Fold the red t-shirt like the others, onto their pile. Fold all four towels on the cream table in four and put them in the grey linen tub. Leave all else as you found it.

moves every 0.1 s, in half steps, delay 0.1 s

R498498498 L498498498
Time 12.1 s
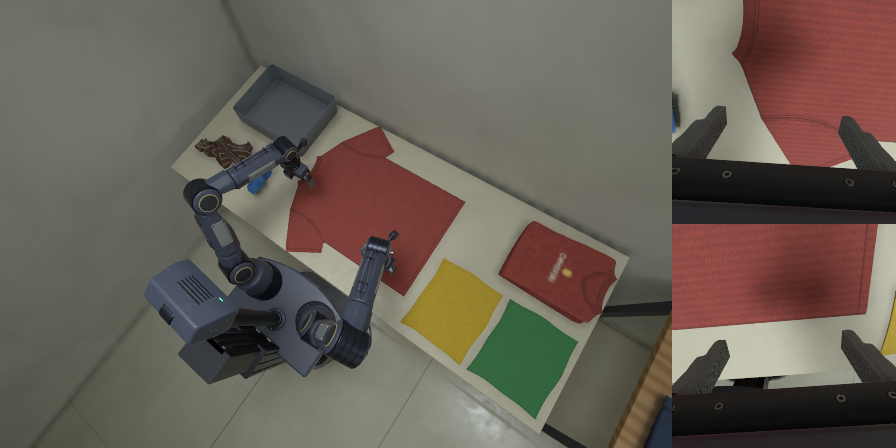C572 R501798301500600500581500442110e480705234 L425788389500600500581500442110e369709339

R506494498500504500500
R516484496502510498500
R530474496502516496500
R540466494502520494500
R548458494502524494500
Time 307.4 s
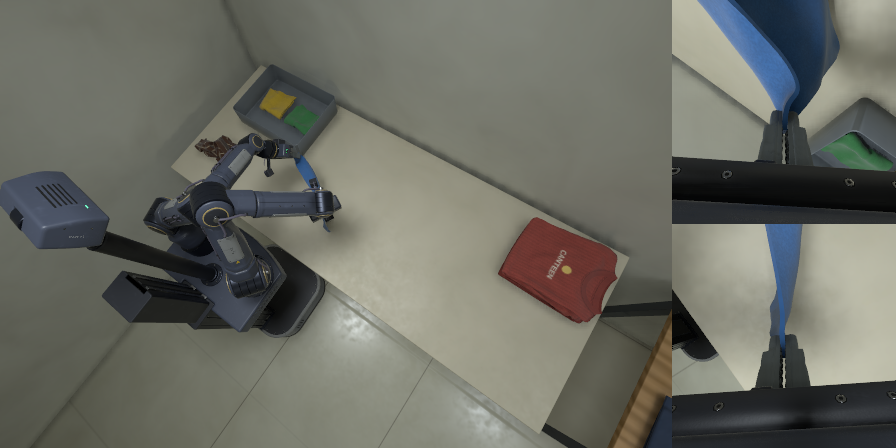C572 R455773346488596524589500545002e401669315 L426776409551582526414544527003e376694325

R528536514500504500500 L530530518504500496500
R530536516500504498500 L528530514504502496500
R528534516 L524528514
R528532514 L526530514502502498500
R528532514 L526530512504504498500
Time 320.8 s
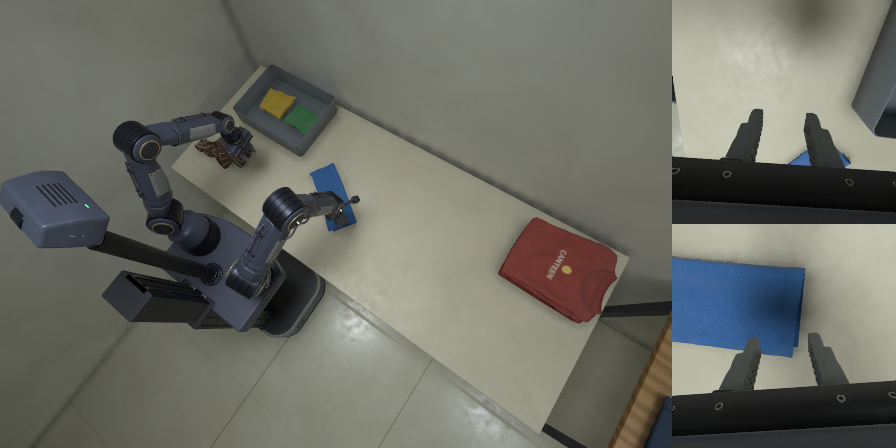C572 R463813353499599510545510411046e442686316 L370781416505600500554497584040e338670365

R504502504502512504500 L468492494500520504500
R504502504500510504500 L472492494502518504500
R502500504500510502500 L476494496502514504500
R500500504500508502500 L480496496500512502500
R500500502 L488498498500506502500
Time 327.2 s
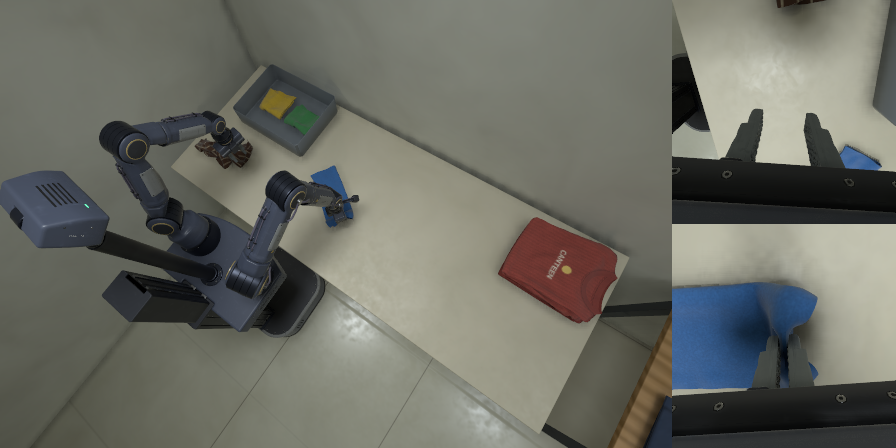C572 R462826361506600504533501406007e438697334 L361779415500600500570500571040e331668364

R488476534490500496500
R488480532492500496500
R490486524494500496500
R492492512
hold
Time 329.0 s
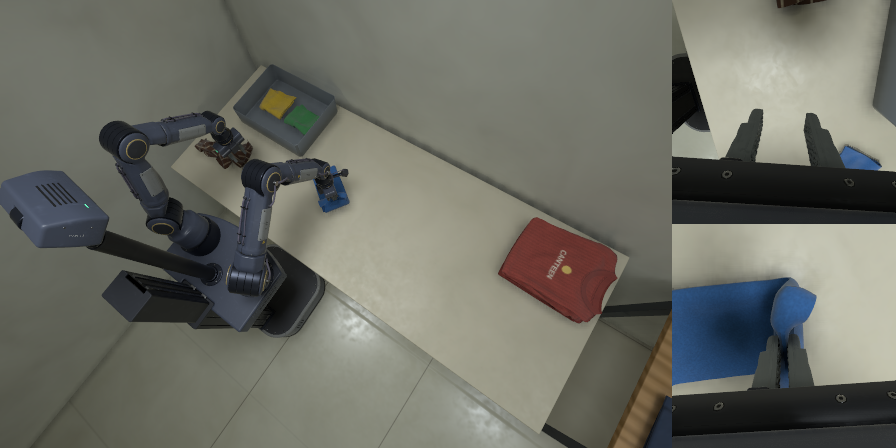C572 R456818381513599491532487406007e419698346 L361779415500600500570500571040e331668364

R482496546492500496500
R482498546492500494500
R482500546492500494500
R482502546492498496500
R482506546492498496500
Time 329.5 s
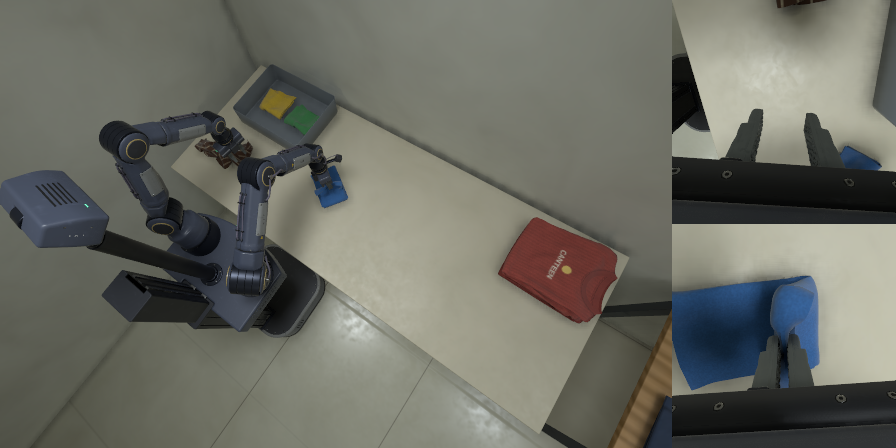C572 R451817394517597483532478408007e412706354 L361779415500600500570500571040e331668364

R482510546492500494500
R484514544490500494500
R484518544490500494500
R486524538490500494500
R488528534490498494500
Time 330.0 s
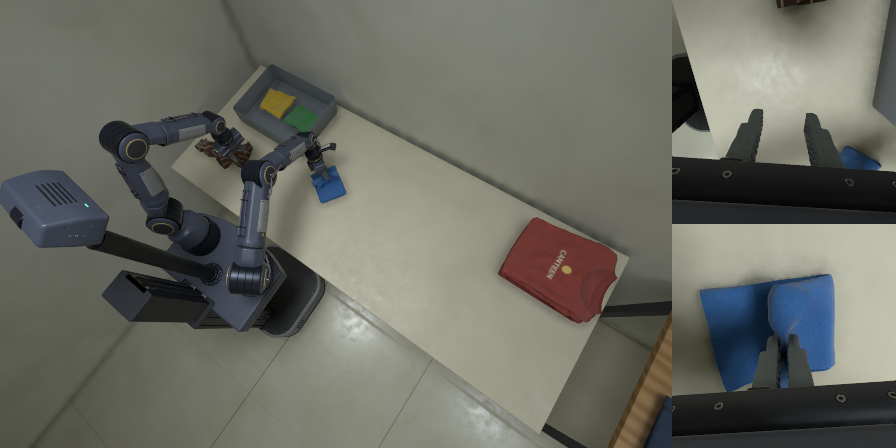C572 R447821406522594474531469410006e408721361 L361779415500600500570500571040e331668364

R490532526490498494500
R492530516490500494500
R496528508492500496500
R498522504494498496500
R500512500
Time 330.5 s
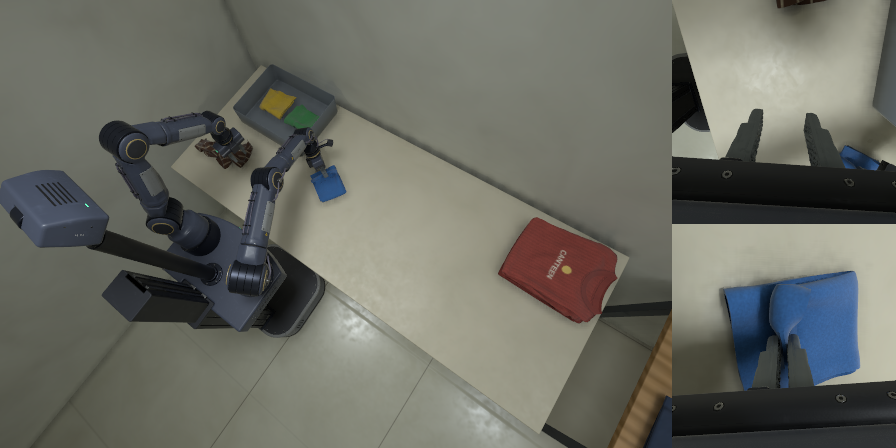C572 R445829412526590466530459414006e407740365 L361779415500600500570500571040e331668364

R498502498498500500500
hold
R500500498500500500500
R500500498
hold
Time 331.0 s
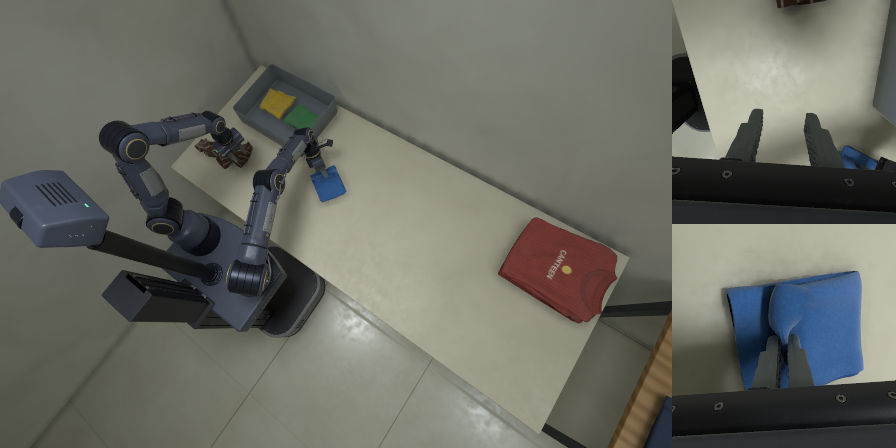C572 R445830412527590465530458414006e408744365 L361779415500600500570500571040e331668364

hold
R500498496
R502498496
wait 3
R498498498500500500540
R496496498500500500540
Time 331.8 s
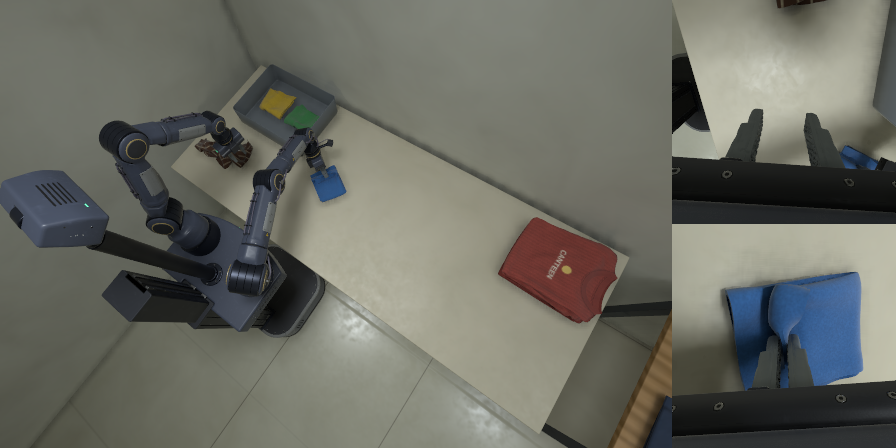C572 R445830412527590465530458414006e408744365 L361779415500600500570500571040e331668364

R496494500500500500540
R496492502500500500540
R498490504502500500530
R498490504504500500500
hold
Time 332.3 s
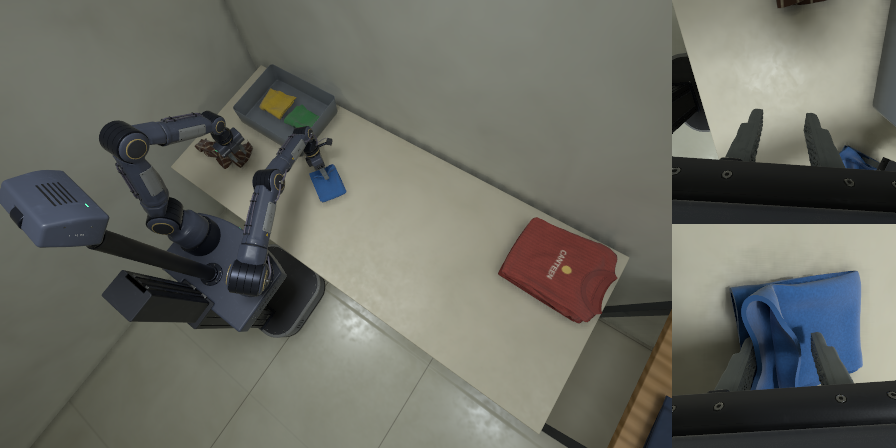C572 R445829413527590466530458414052e407744365 L361779415500600500570500571040e331668364

hold
hold
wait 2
R496496504504500502500
R494494512508500502500
R492490518510500502500
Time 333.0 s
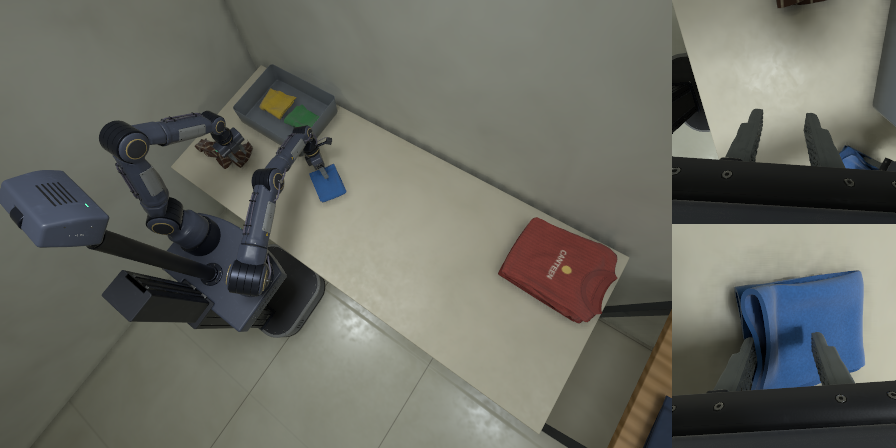C572 R444828415526591468530461413052e407743365 L361779415500600500570500571040e331668364

R492488520512500504500
R490484524516500504500
R490482528520498506500
R490480526520498506500
R492476522520500506500
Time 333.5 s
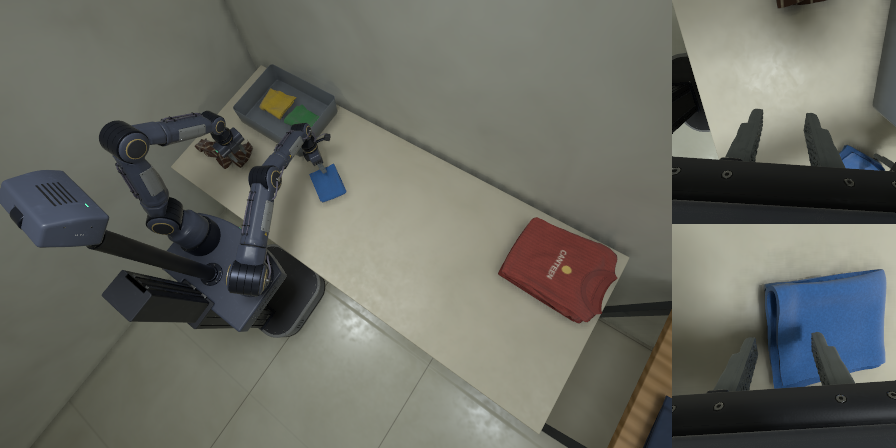C572 R442825422523596481532475409052e407737364 L361779415500600500570500571040e331668364

R494468512520500508500
R500460498520500510500
R504456486518500510500
R506458478518502510500
R510466470516500510500
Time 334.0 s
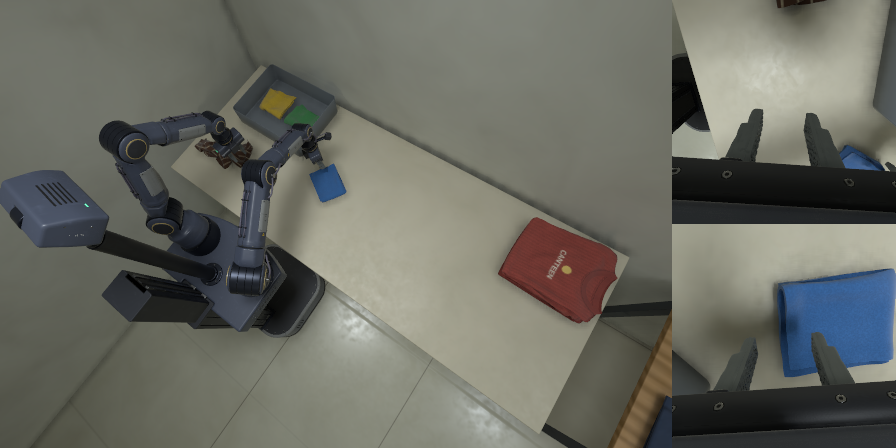C572 R441816422515599499533494406052e408720361 L361779415500600500570500571040e331668364

R512478464512500510500
R516484456510500510500
R516486452510500510500
R518488446512500510500
R520492446512500510500
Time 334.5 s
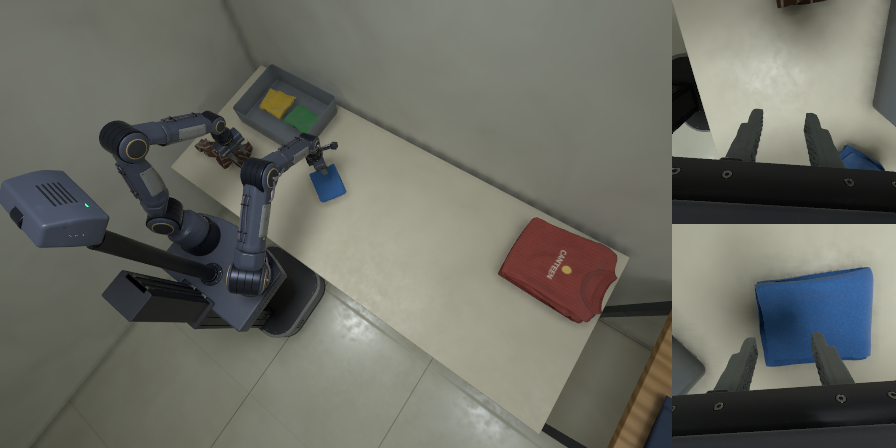C572 R445811412506599510533508406052e415704352 L361779415500600500570500571040e331668364

R516496448508500510500
R516502452506500510500
R516508454506498510500
R516514454506498508500
R514516460506500508500
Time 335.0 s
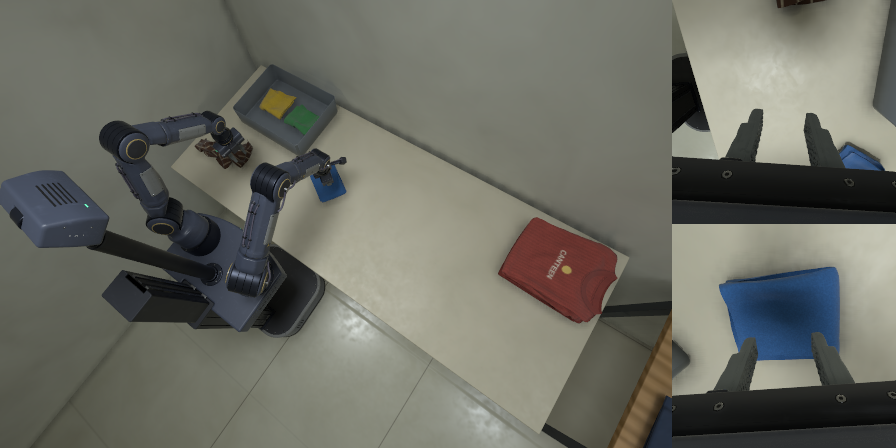C572 R450811399497598518532518407052e427696341 L361779415500600500570500571040e331668364

R510516466504500508500
R508514472502500506500
R506512480502500504500
R502506488
hold
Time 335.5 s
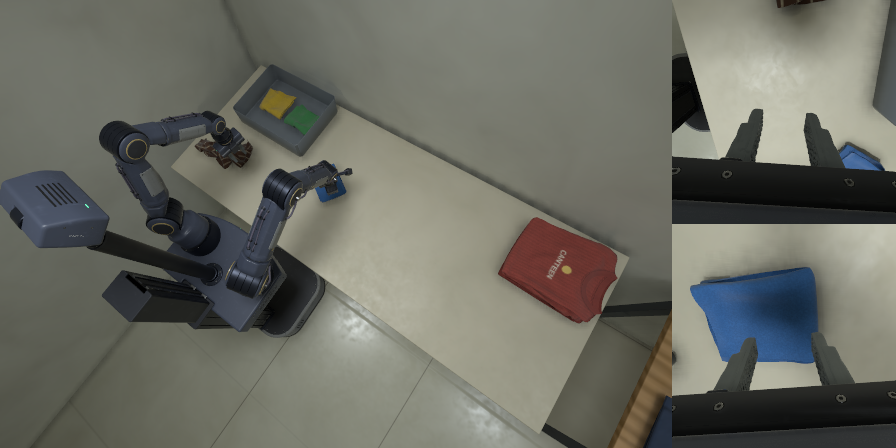C572 R452816392492597521531522408052e436696336 L361779415500600500570500571040e331668364

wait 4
R500500500
hold
hold
hold
R500512496
